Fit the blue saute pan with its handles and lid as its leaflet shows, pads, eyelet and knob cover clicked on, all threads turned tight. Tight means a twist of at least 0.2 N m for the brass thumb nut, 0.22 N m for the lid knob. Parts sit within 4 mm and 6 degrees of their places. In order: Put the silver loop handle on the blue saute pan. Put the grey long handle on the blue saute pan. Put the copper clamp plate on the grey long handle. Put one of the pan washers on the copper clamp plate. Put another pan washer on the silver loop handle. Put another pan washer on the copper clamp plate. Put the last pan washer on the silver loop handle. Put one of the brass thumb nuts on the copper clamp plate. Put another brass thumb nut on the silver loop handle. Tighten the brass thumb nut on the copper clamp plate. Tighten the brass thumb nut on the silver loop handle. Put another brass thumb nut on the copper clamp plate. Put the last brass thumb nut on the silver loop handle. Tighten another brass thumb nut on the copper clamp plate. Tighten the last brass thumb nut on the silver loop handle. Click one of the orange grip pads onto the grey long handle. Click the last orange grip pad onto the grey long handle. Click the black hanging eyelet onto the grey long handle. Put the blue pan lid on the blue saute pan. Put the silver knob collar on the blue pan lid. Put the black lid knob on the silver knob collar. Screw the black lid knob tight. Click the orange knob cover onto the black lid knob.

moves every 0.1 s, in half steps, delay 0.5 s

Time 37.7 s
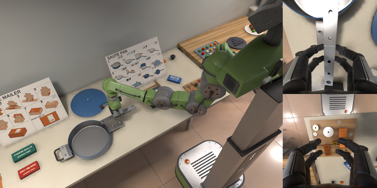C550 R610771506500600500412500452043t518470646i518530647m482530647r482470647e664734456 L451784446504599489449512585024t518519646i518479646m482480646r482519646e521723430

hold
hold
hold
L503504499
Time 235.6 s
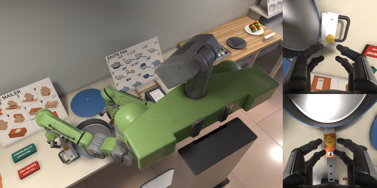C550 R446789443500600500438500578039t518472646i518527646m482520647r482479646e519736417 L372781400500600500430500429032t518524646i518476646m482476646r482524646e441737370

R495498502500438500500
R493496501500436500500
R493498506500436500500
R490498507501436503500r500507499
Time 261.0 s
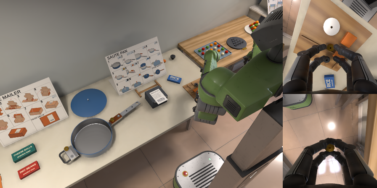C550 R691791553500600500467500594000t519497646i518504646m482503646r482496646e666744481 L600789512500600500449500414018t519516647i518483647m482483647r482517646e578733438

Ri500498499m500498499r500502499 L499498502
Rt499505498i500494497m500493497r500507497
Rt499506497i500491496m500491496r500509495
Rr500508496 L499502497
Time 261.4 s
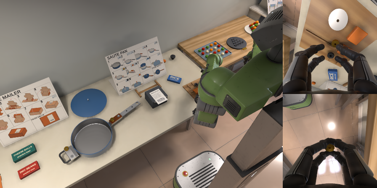C550 R691791553500600500467500594000t519497647i518503646m482503646r482497647e666744481 L599789517493598521448514416030t519523647i518478647m482478647r482523646e578739431

Rt499505498i500493497m500493497r500507497 L499512497
Rt499507497i500491495m500491495r500510495 L499524497
Rt499506497i500492496m500492496r500509496 L499528497
Rt499503499i500495498m500495498r500505498 L501524498
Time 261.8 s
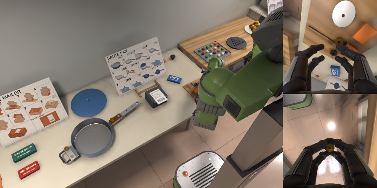C550 R691791553500600500467500594000t519497646i518503646m482503646r482497646e666744481 L598789518490595530448520417031t519523647i518477647m482477647r482523646e578741428

Rt499505498i500492497m500493497r500508497 L507512494
Ri500493497r500507497 L514508489t500501500
Rt499502499i500496498m500497498r500504498 L516506488
Rt499501499i500498499m500498499r500502499 L515502487
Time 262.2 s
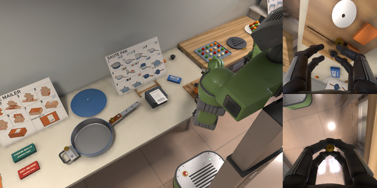C550 R691791553500600500467500594000t519497646i518503646m482503646r482497646e666744481 L598792518490595529448520417031t519523647i518477647m482477647r482523646e578742428

Rt499502499i500496498m500497499r500504498 L508490491t500503501
Rt499504498i500494497m500494497r500506497 L502478495t500504502
Ri500493497m500493497r500507497 L499468497t500502501
L498472495t501500500
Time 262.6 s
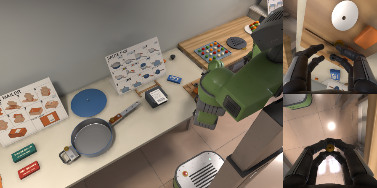C550 R690791553501600500467500594000t519497646i518503646m482503646r482497647e666744481 L600795518490595530448520417029t518521646i518477647m482477647r482523646e579742427

Rt499505497i500492496m500492496r500508496 L499482497t500499499
Rt499504498i500494497m500494497r500507497 L499494497
Rt499505498i500492497m500492497r500508496
Rt499508497i500489495m500489495r500512494
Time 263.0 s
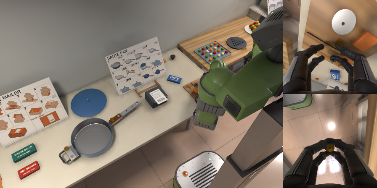C550 R691791553500600500467500594000t519497646i518503646m482503646r482497646e666744481 L602793517490595530448520417031t518523647i518477647m482477647r482523646e579742427

Rt499506497i500492496m500492496r500509495 L499498497499506502500t500497500i500504500m500504500r500497500
Rt499503499i500497498m500497498r500504498 L500498496496522505500t500496500i500505500m500505500r500495500
Rt499502499m500497499r500503499 L499498493490542509500i500505500m500505500
Rt499504498i500494497m500494497r500506497 L500498491485564513500t500496500r500496500
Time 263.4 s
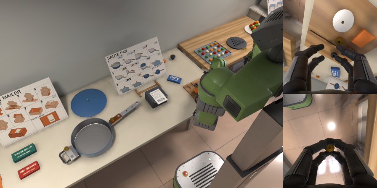C550 R690791553501600500467500594000t519497646i518503646m482503646r482497646e666744481 L601789517490595530448520417031t518523646i518477647m482477647r482523646e579741427

Rt499503498i500495498m500495498r500505498 L500496489482578516500t500495498i500509497m500509497r500492497
Ri500494498 L499498487479586517500t500501500i500501500m500501500r500500501
Rt499505498i500492497m500493497r500508497 L499496488478592515500t500498500i500504499m500504499r500496499
Ri500492496r500508496 L499496488480594511500t500491497i500513495m500514495r500486495
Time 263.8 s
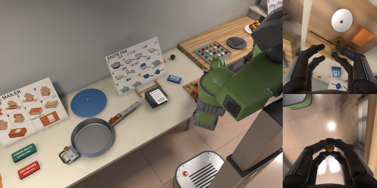C550 R691791553500600500467500594000t519497646i518503646m482503646r482497646e666744481 L602789517490595529442518421026t518521646i518480647m482480647r482521646e579741427

Rt499505498i500494497m500494497r500507497 L501496487481592509500t500499501i500498501m500497501r500501501
Rt499503499i500496498m500496498r500504498 L501498487482592507500r500505502
Ri500495498m500495498r500505498 L499498487482592505500
Re501500503 L499498488486590503500e499470517
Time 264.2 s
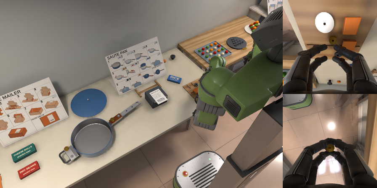C550 R691791553500600500467500594000t519497646i518503646m482503646r482497646e666744481 L602789515493597521408502460015t518517645i518486645m482487645r482515645e579738429

Ri500496498m500496498r500504498 L500496489487582499500
Rt499502499i500497499m500497499r500503499 L500496491490564498500i500499500
Rm500498499 L499498493494544499500
Rm500497499 L498498495497522501500
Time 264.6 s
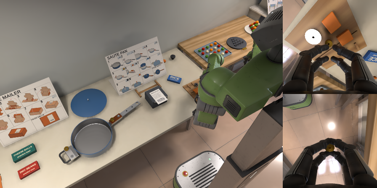C550 R691791553500600500467500594000t519497646i518503646m482503646r482497646e666744481 L602789512497599510404494527012t518515646i518488645m482487646r482513646e579734433

hold
hold
Rm500498499
L499504497500500500500
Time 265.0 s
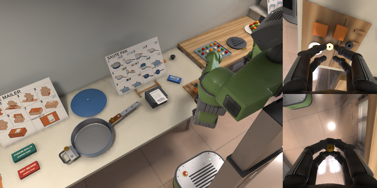C550 R691791553500600500467500594000t519497647i518503646m482503646r482497646e666744481 L602789510500600501434499575017t518517647i518484647m482483647r482517647e579729435

L501518498501504498500
L501530498501506498500
L499536497498506499500
L499534497500504500500
L499532497
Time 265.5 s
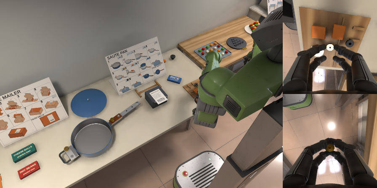C550 R691791553500600500467500594000t519497647i518503647m482503646r482497647e666744481 L602789510500600500442500581018t518517647i518483647m482483647r482517647e579728436

L499526497
L499514497
hold
hold
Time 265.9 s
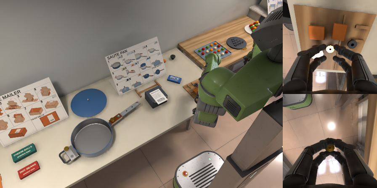C550 R691791553500600500467500594000t519497647i518503647m482503646r482497647e666744481 L602794510500600499445501583018t518517647i518483647m482483647r482517647e579730436

Lt500496500i500504500m500504500r500496500
Lt500495500i500505500m500505500r500495500
Lt500495500i500505500m500505500r500495500
Lt500495500i500505500m500505500r500495500
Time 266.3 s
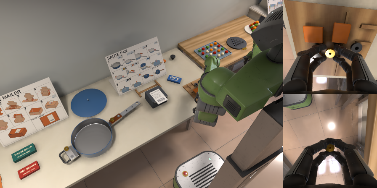C550 R691791553500600500467500594000t519497647i518503647m482503646r482497647e666744481 L602800510500600500445500584018t518517647i518483647m482483647r482517647e579731436

Lt500495500i500505500m500505500r500495500
Lt500495500i500505500m500505500r500495500
Lt500495500i500505500m500506500r500494500
Lt500498499i500503499m500504499r500497499
Lt500495497i500508496m500509496r500492496
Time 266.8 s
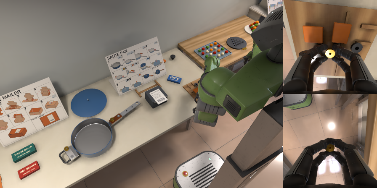C550 R691791553500600500467500594000t519497647i518503647m482503646r482497647e666744481 L602800510500600500445500584009t518512647i518487647m482487647r482513647e579732436

Lt500491494i500514492m500514492r500486492
L499496497t500488494i500517491m500517491r500483491
L499488497i500516492r500484492
L499480497i500515493
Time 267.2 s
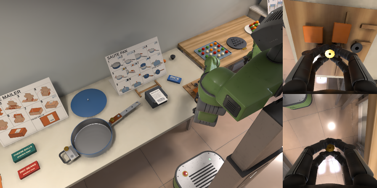C550 R691791553500600500467500594000t519497647i518503647m482503646r482497647e666744481 L602800510500600500445500584000t518507647i518492647m482491647r482508647e579732436

L501472498
L499466497
L499464497
L499470497
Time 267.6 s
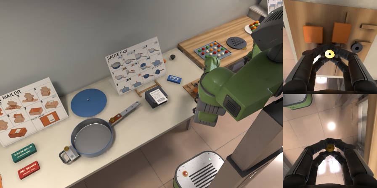C550 R691791553500600500467500594000t519497647i518503647m482503646r482497647e666744481 L602800510500600500445500584000t518506646i518494645m482494646r482506646e579732436

L499482497
L499494497
hold
hold
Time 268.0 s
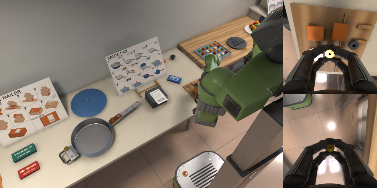C550 R691791553500600500467500594000t519497647i518503647m482503646r482497647e666744481 L602795510500600500445500584000t518505646i518494646m482494646r482506646e579730436

R481494489500480500500 L494472493500480500500
R462492481500458500500 L485444489500458500500
R446492474500442500500 L467434481500442500500
R436490472500432500500 L447440472500434500500
R432490470500428500500m500497499 L431452463498428499500m500512494
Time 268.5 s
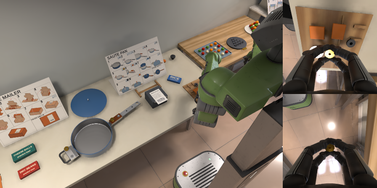C550 R691791553500600500467500594000t519497647i518503647m482503646r482497647e666744481 L602791510500600500445500584000t518505646i518494646m482494646r482506646e579729436

R431490472500428500500 L418466458498426499500
R431490472498428499500 L407480453497426501500
R431490472497426501500 L400488450497428501500
R432492470497426501500 L394494447497428501500
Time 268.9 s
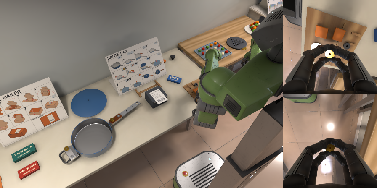C550 R684790550500600500444500583000t519497647i518503647m482503646r482497647e663746477 L599782509500600500426500567000t519503645i518497645m482497645r482503645e577728434

R432492470499426502500 L391496444497428501500
R434490471500428500500e489502486 L390498443497428501500e470506454
R432490470500428500500 L389500445499428502500e473504457
R431492472500428500500 L388500447499428502500
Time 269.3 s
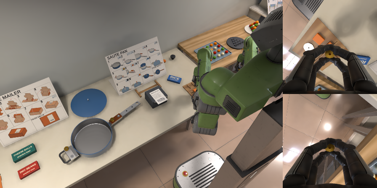C550 R670788544501600501410501544000t519497647i518503647m482503646r482497647e657749471 L583775501501600501402501522000t519503645i518497645m482497645r482503645e570730426

R432492470499426502500t499501499i500498499m500498499r500502499 L387500448497428501500
R434492471497426501500e491498490 L388502451497428501500e477498479
R433490473500426500500t499502499i500496498m500497498r500503498e491502496 L386500452499428502500m500513493e477496483
R433492473500428500500t499504498i500494497m500494497r500506497 L387498453499428502500
